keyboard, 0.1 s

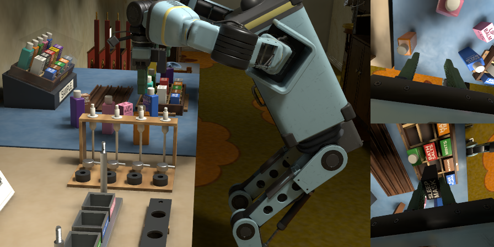R -64 336 1789, -2 100 2, 100 2 -7, 29. L -106 378 1472, 1 100 1, 3 -1 100, 52. Base. Camera 525, 1 31 95, 100 -4 0

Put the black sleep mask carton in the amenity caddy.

R> d1 f5 s3 x6 L> f1 s18 q3
